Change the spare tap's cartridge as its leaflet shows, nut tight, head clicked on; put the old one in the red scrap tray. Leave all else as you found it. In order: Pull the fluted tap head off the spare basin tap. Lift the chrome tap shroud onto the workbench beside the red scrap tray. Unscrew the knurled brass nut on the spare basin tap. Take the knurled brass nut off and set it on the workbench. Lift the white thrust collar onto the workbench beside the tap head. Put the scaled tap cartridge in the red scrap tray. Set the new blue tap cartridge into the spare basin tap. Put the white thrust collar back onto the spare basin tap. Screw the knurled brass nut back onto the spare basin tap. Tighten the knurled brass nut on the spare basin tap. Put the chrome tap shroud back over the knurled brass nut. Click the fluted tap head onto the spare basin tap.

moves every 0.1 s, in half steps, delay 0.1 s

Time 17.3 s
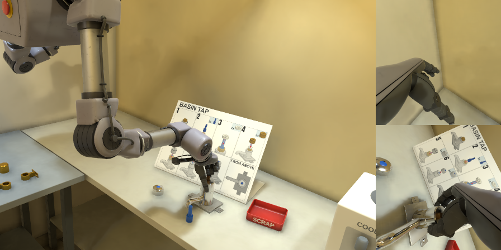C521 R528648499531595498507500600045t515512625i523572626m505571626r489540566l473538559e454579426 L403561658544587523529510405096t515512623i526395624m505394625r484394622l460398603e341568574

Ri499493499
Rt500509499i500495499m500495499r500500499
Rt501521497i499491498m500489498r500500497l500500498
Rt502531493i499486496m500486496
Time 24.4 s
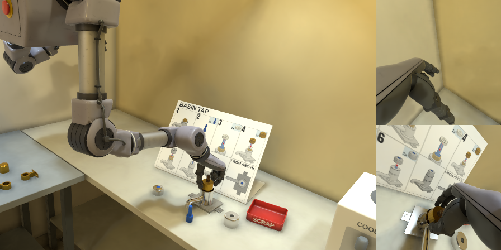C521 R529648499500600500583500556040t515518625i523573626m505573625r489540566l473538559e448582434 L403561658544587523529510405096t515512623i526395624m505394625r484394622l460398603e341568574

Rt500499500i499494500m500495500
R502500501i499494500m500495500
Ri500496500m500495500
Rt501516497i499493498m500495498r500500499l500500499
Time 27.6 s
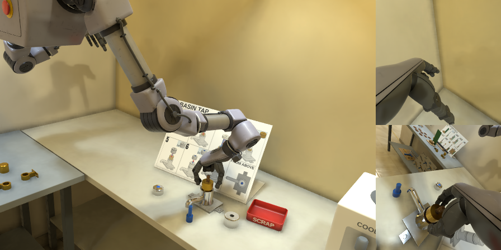C521 R529647499500600500407500537051t516514624i524580625m505580625r489540562l473538556e488574458 L403561658544587522529510405096t515512623i526395624m505394625r484394622l460398603e341568574

R499500497502608501500
R499500497502612501500
R498500499502612501500r500500501
R499500502503614499500
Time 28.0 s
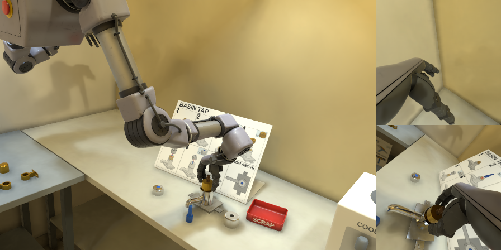C521 R529648499500600499458501591049t515515624i523579625m505579625r489540565l473538559e481575437 L403561658544587522529510405096t515512623i526395624m505394625r484394622l460398603e341568574

R497500501503612499500
R497500501501612498500
R499500502501612498500
R499500502502614496500
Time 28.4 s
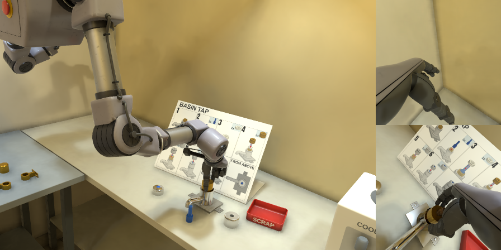C521 R529648498498600499546501589049t515515624i523579625m505579625r489540566l473538559e460579427 L403561658544587522529510405096t515512623i526395624m505394625r484394622l460398603e341568574

R499498502500610496500
R497500501499612497500
R498500504499612497500
R501500503499614497500
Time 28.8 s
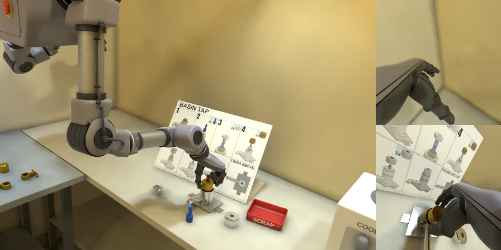C521 R529648498498600501592501539049t515515624i523579625m505579625r489540566l473538559e447582436 L403561658544587523529510405096t515512623i526395624m505394625r484394622l460398603e341568574

R501498503497612496500
R502498501496614498500
R501500503498610499500t500504500i500496500m500497500
R501500503498614499500t500505500i500495500m500496500
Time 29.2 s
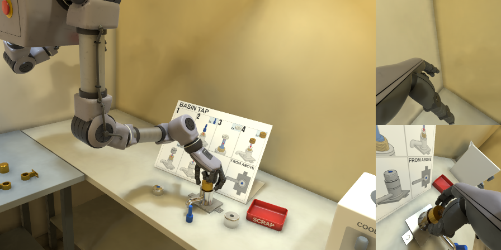C521 R529648499499600501592501461049t515515624i523579625m505579625r489540566l473538559e444584453 L403561658544587523529510405096t515512623i526395624m505394625r484394622l460398603e341568574

R499498502497614501500i500495500m500496500
R500498500497612501500t500504500i500495500m500496500
R502496501496598500500t500504500i500495500m500496500
R500498500497582501500i500501500m500501500
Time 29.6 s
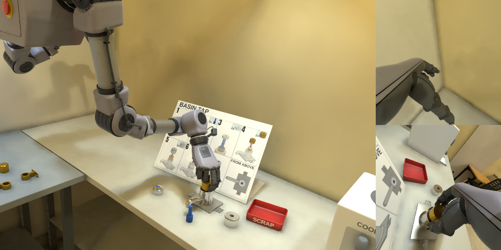C521 R529648499500600501537501407038t515520624i523573625m505574625r489540566l473538559e455582470 L403561658544587523529510405096t515512623i526395624m505394625r484394622l460398603e341568574

R497498501497552501500t500504500m500502500
Rt500504500m500501500
R497498501499506502500t500504500
R500500500t499499500
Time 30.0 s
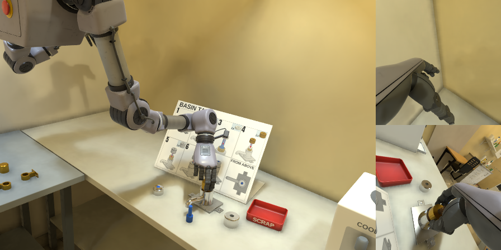C521 R529648499501600500506500400036t516524624i523575625m505576625r489540566l473538559e464580477 L403561658544587523529510405096t515512623i526395624m505394625r484394622l460398603e341568574

Rt500513497i499492499m500493498r500500498l500500499
Rt501521494i499488498m500489497r500500497l500500497
Rt502517495i499491498m500492498
R500500500500494500500t502522493i499488497m500490497r500500497
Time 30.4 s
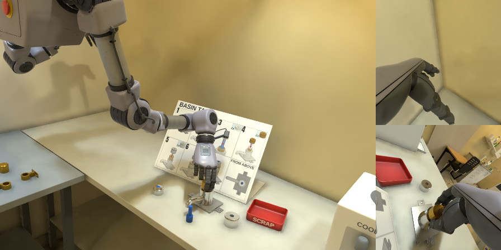C521 R529648499500600500506500400032t515526624i523574625m505574625r489540564l473538557e464579477 L403561658544587523529510405096t515512623i526395624m505394625r484394622l460398603e341568574

R501500498500472500500t503525492i499486497m500488497r500500497l500500498
R501498498500446500500t503526491m500488496l500500498
R500500500500418500500t503528490i499485497m500487496r500500497l500500498
R503500499500400500500t504532488i499483496m500485495l500501498
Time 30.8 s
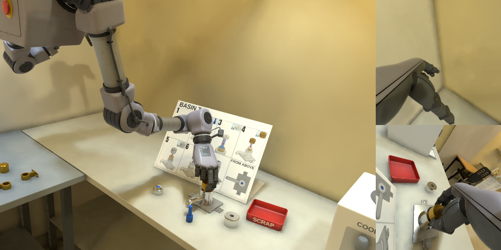C521 R529648499499600500532500405032t515526624i523573625m505573625r489540561l473538555e460581474 L403561658544587523529510405096t515512623i526395624m505394625r484394622l460398603e341568574

R503498499501392498500t505535485i498481495m500483494r500501497l500501498
R503498499501388498500t505537484m500483494l500501498
R504500500501388498500r500501498l500501498
R504498500503386499500t506537484r500501499
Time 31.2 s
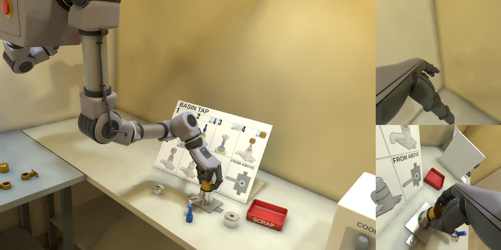C521 R528648499499600499589501455031t514526624i523572625m505573625r488541557l472539552e446584460 L403561658544587522529510405096t515512623i526395624m505394625r484394622l460398603e341568574

R504498500503388499500r500501499l500501499
R506500501503390499500
R508498502503390499500
R507498503503388499500
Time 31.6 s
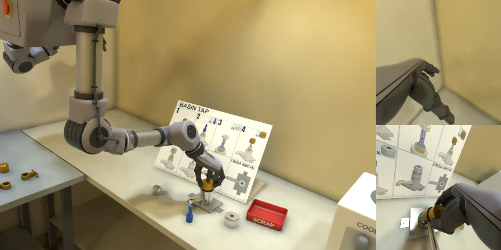C521 R528648498499600498591501542031t515525624i523571625m505572624r488542556l472540551e445583438 L403561658544587522529510405096t515512623i526395624m505394625r484394622l460398603e341568574

R507498503504388500500
R506498505504390502500
R506498507504390502500
R506498507504390502500
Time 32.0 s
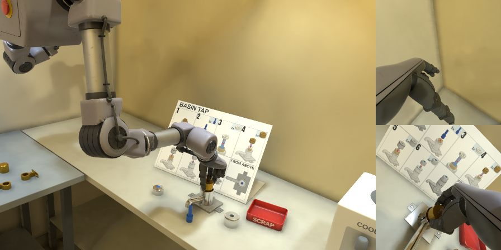C521 R528648498500600498533502594031t516525624i523571625m505571624r488542556l472540551e462578426 L403561658544587522529510405096t515512623i526395624m505394625r484394622l460398603e341568574

R506498507504388502500m500486495r500501499
R505498509504388502500
R503498508503388504500
R502498510501390503500
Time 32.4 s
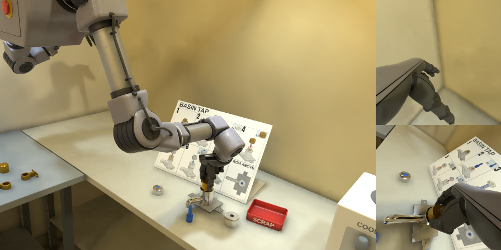C521 R529648497501600499464501593031t517525624i523572625m505571624r488543555l472540551e476575430 L403561658544587522529510405096t515512623i526395624m505394625r484394622l460398603e341568574

R502498510501388503500t502538483
R500498509501394503500t500528490i499487497m500490497
R500498509501408503500t500508498i500496499m500497499
R498498508501434503500t500499500i500499500m500499500
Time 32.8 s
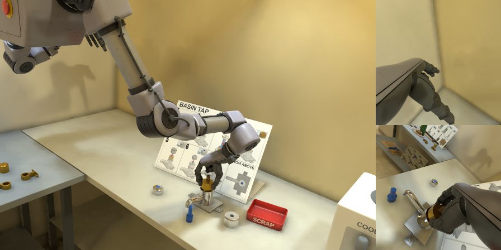C521 R529647498501600500409501542031t518526624i523573625m505572625r488543555l472540551e486574451 L403561658544587523529510405096t515512623i526395624m505394625r484394622l460398603e341568574

R498498508499464502500t500499500i500500499m500500499
Rt499500500i500501500m500501500
Rt499500500m500502500
R499498502499500502500t499498499i500503500m500504500
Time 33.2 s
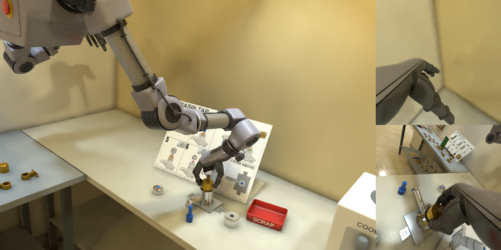C521 R529647499501600500402500520036t518522625i523574625m505573624r488543555l472540551e488573461 L403561658544587523529510405096t515512623i526395624m505394625r484394622l460398603e341568574

Rt498493499i501506500m500507500r500498503l500499503
R497500501t497490499i501507500m500507500r500499505l501498505
R498502499500516500500t498494500i500504500m500504501r500499505l501498506
R500502500500540500500t499498501i500500501m500501501r500499506
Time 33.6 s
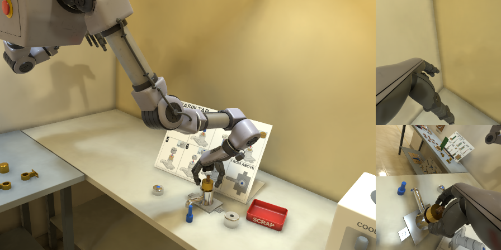C521 R529647499500600500402500521051t516515624i524581625m505580624r488542559l473539555e488573461 L403561658544587523529510405096t515512623i526395624m505394625r484394622l460398603e341568574

R502500496498568499500m500498501r500499505l500499503
R501500498500592500500t499501500i500497500m500498500r500499505l500500502
R499500497502608501500
R499500497502612501500l500500501
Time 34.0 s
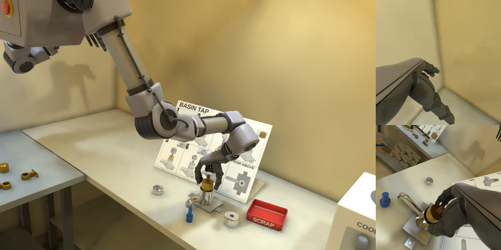C521 R529647499500600499426501568049t515514624i523579626m505579625r489540565l473538559e486575448 L403561658544587522529510405096t515512623i526395624m505394625r484394622l460398603e341568574

R498500499503610499500
R497500501503614499500
R498500499503614499500
R500498500501610498500
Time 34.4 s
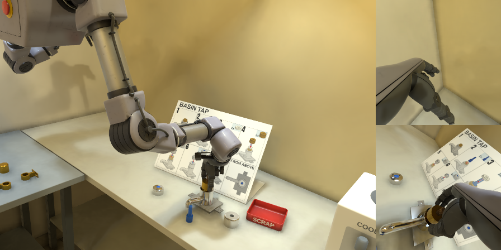C521 R529648498499600499508501600048t515515624i523578625m505578625r489540566l473538559e470576426 L403561658544587522529510405096t515512623i526395624m505394625r484394622l460398603e341568574

R499498502501610498500
R499500502501614498500
R497500501500612496500
R499500502499612497500
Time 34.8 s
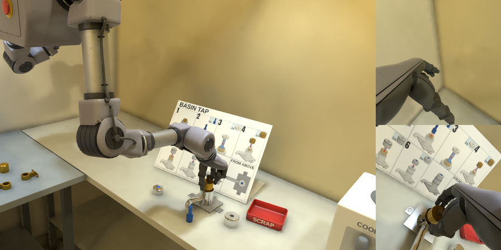C521 R529647498498600500577501564048t515515624i523578625m505578625r489540566l473538559e450581432 L403561658544587523529510405096t515512623i526395624m505394625r484394622l460398603e341568574

R498500504499610497500
R501500503497612496500
R501500503497612496500
R502498501496612498500
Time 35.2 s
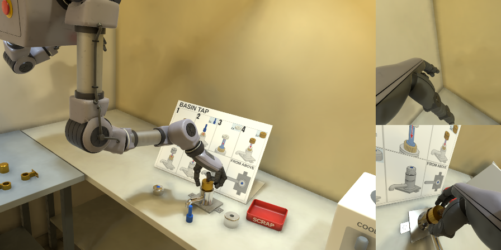C521 R529648498499600501600501500048t515515624i523578625m505578625r489540566l473538559e443584444 L403561658544587523529510405096t515512623i526395624m505394625r484394622l460398603e341568574

R502498501498612499500t500504500i500496500m500496500
R500498500498612499500t500505500i500495500m500495500
R499498502496614500500m500495500
R500498500497612501500t500504500i500495500m500495500
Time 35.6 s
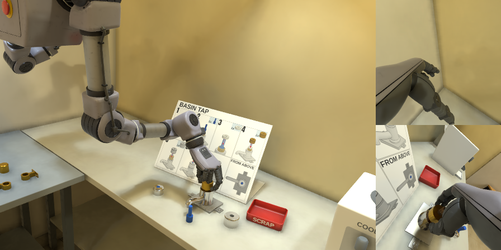C521 R529648498500600502569501428041t515518624i523574625m505574625r489540566l473538559e448584462 L403561658544587523529510405096t515512623i526395624m505394625r484394622l460398603e341568574

R502498501497600501500t500504500i500499500m500495500
R500498500497580501500i500501500m500500499
R497498501496550503500t500504500i500501500m500501500
Rt501507499i500494499m500494498r500500499
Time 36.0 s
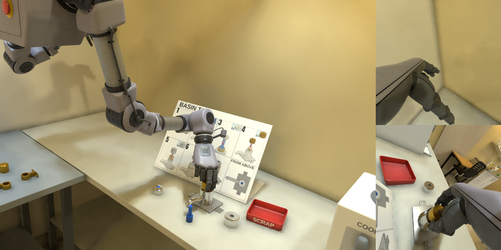C521 R529647498501600501512501401037t515522624i523574625m505573625r489540566l473538559e461581475 L403561658544587523529510405096t515512623i526395624m505394625r484394622l460398603e341568574

R500498500499506502500t502522494i499486497m500486496r500500497l500500498
Rt503525492i499484496m500485495
Rt503525492i499486497m500487496r500500497l500500497
R500500500500484500500t503526492i499485497m500486496r500500497
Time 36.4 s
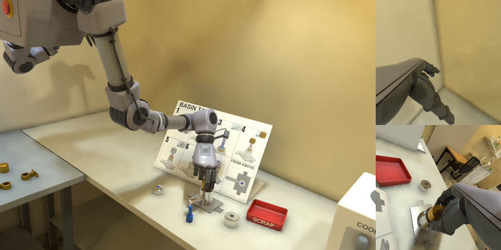C521 R529647498500600500506500400032t515524624i523572625m505571625r489540563l473538558e464580477 L403561658544587523529510405096t515512623i526395624m505394625r484394622l460398603e341568574

R500500500500460500500l500500498
R500500500500432500500t503527491i499484496m500485495r500500497l500500498
R502500501500408500500t503530490i499483496l500500498
R502500501501394498500t503532488i499483495m500484494r500501497l500501498
